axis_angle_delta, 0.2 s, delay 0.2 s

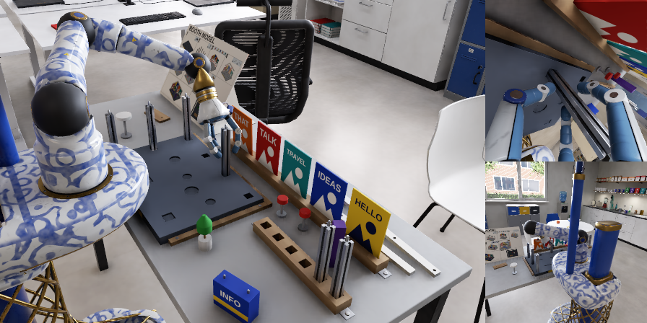R 462 31 97, -1 -60 -80, -2 -80 60, 41, tips 0 -28 146, 25 14 147, -25 14 146. Base. Camera -68 -880 735, 46 71 -54, 84 -54 2

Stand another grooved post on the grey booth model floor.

position: 0.0 0.2 0.3; gripper: 4.2; thumb: 0.0 -0.1 0.0; index: 0.1 0.1 0.0; middle: 0.1 0.0 0.0
